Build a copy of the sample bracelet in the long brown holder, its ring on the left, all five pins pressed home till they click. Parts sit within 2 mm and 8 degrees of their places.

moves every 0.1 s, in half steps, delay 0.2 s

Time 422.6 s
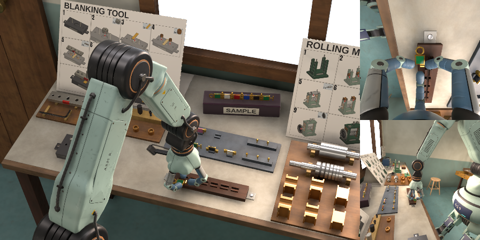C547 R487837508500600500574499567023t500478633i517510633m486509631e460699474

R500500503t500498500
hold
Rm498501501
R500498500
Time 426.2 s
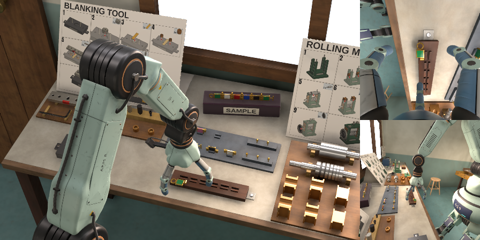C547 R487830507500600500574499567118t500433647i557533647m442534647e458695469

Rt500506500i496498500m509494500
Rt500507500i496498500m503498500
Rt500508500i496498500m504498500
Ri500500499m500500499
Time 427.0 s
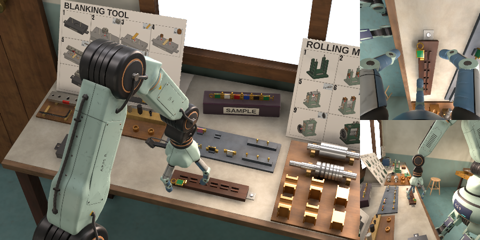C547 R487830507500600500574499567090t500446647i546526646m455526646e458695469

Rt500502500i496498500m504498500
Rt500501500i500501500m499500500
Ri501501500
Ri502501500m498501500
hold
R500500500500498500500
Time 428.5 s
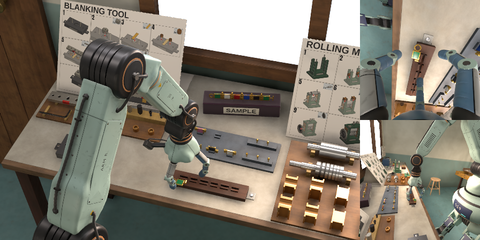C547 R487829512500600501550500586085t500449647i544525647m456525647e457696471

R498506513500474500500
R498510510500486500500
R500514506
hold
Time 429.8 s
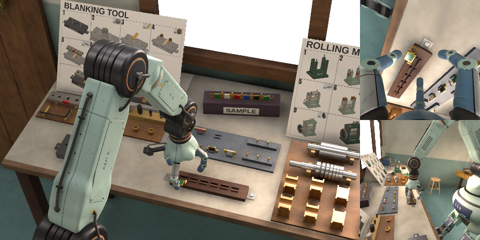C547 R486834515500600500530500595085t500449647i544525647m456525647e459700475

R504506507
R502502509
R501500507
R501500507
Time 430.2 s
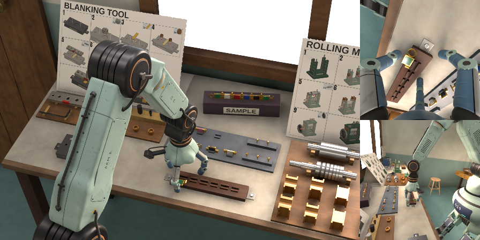C547 R486838516500600500530500595085t500449647i544525647m456525647e460702477

R502500506
hold
R501498501
R500496500
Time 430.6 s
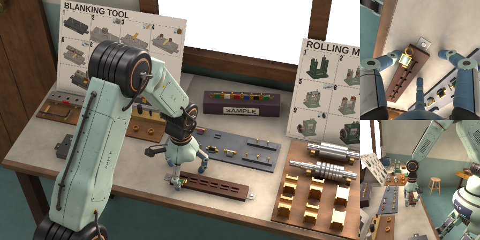C547 R486838517500600500530500595086t500448647i544525647m456525647e460702478

R500494500
R500494500
R500494500
R500494500t500502500
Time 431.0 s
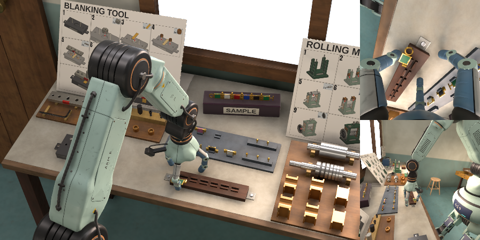C547 R486837517500600500530500595086t500448647i544525647m456525647e459702477

R501492501
R501492501
R501494504
R501494504
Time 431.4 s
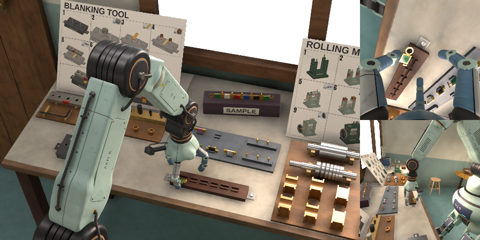C547 R487835517500600500530500595086t500449647i544525647m456525647e459701476

R501494504
R501494504t500499500
R501496504
hold
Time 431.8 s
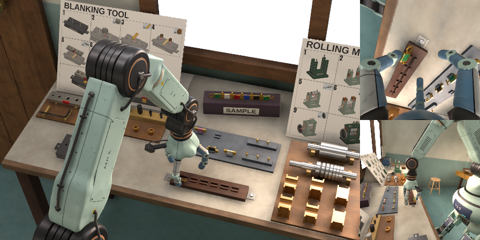C547 R487834518500600500530500595085t500450647i544525647m456525647e459701476

R501500501
hold
hold
R500500503
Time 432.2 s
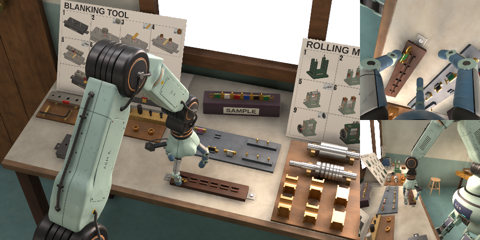C547 R487833519500600500530500595086t500449647i544525647m456525647e459701476

R501498504
hold
R501500501
R500500503
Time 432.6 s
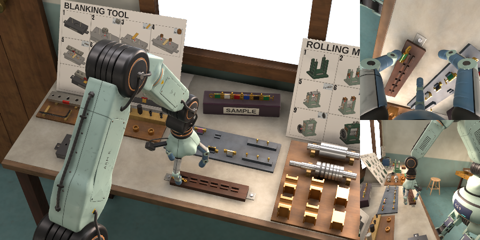C547 R487833519500600500530500595086t500449647i544525647m456525647e459701476

R500500503
hold
hold
R499500496
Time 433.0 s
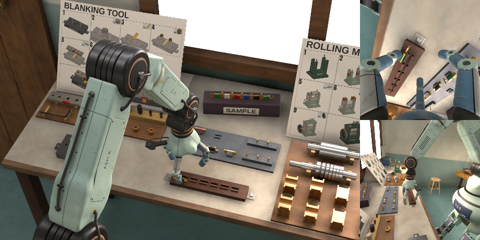C547 R487833520500600500530500595086t500449647i544525647m456525647e459701476

R499496493
R499486493
R499478496
R500472500
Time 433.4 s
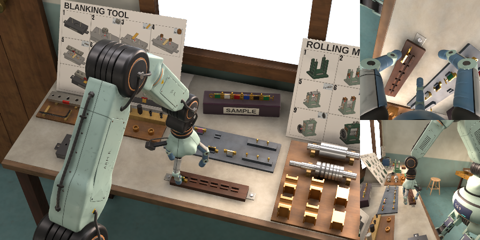C547 R487833519500600500530500595086t500449647i544525647m456525647e459700476

R501472501
R500484500
hold
hold
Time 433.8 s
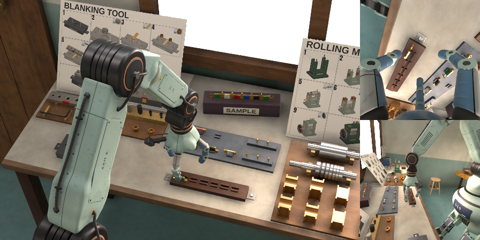C547 R487827519500600500530500595086t500449647i544525647m456525647e457697472

hold
Rt500512500i490494500m510494500
hold
Rt500512500i490494500m510494500
Rt500512500i489494500m511494500
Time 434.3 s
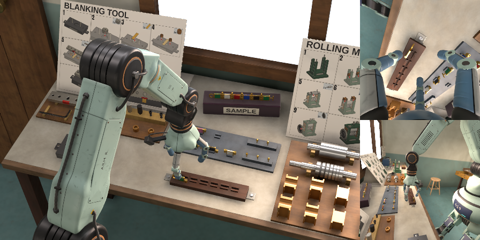C547 R487827518500600500530500595070t500457647i538522647m462521647e457697473

Rt500512500i489494500m511494500
Rt500512500i489494500m511494500
Rt500512500i489494500m511494500
Rt500512500i489494500m511494500
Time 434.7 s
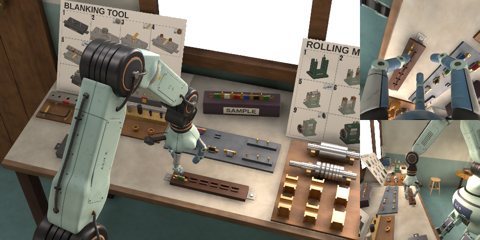C547 R487827518500600500530500595043t500471647i526515647m474515647e457697473

Rt500512500i489493500m511493500
Rt500503499i496497498m504497498
Rt500506497i492495496m509495496
Rt500502499i498499499m503499499
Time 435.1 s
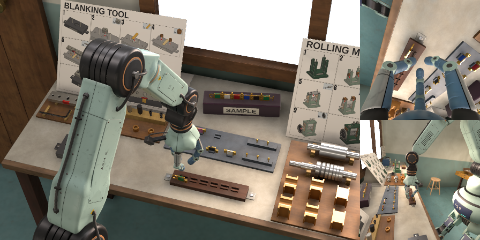C547 R487827518500600500530500595017t500484647i515508647m486508647e457697473

Rt500505499i494497498m506497498
Rt500504499i495497498m505497498
Ri495497498
Rt500498501i502501501m498501501
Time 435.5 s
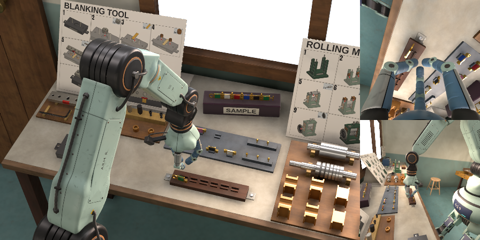C547 R487827518500600500530500595006t500488645i509505644m491505644e457697473

Rt500500501i500500501m501500500
Rt500497501i503502502m497502502
Rt500502499i498499499m502499499
Rt500498501i503502502m496502502
Rt500502500i499499500m501499500
Rt500503499i497498499m503498499
Ri495497498
Rt500498502i502502502m497502502
hold
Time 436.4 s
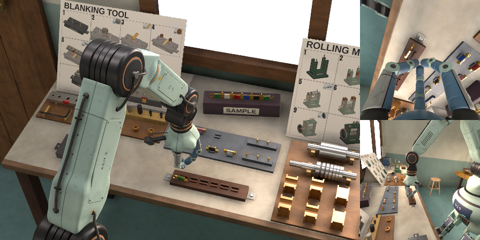C547 R487827518500600500530500595001t500491645i508504644m493504644e457697473

Rt500497502
hold
Ri501500500
hold
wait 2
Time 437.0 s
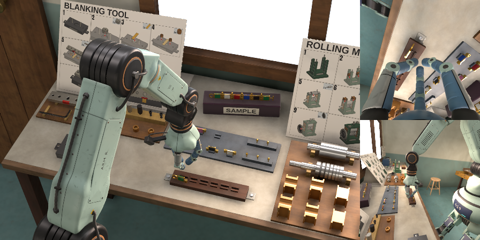C547 R487827518500600500530500595010t500487647i511506647m489506647e457697473

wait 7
R499498496
R496498490
R493498480
R489498467
R491500468
R494502478
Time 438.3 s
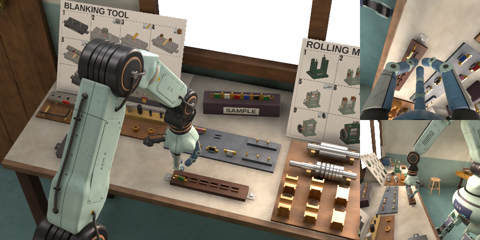C547 R486827515500600500530500595010t500487647i511506647m489506647e456695470

R496504490
hold
hold
hold
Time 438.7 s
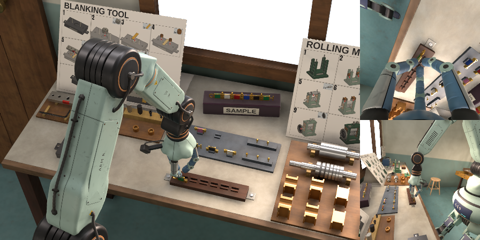C547 R485827511500600500530500595010t500487647i511506647m489506647e455694469

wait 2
R501506499500508500500
R501514499500514500500
R503520500500512500500
R503522500500508500500
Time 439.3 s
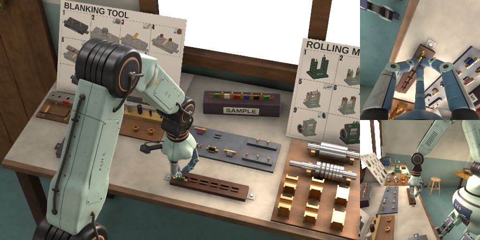C547 R485828511500600500535500594010t500487647i511506647m489506647e456695470

R501520499
R500516500500502500500
hold
hold
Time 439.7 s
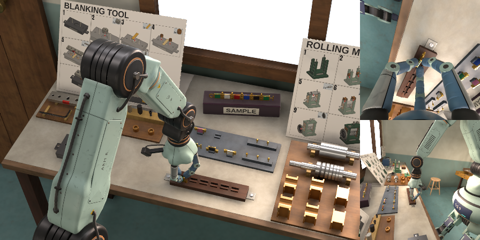C547 R485833511500600500539500592010t500487647i511506647m489507647e458697472

R500500500t500506500i496498500m504497500
hold
Rt500502500i495497500m502498500
Rt500506496i493495495m507495495
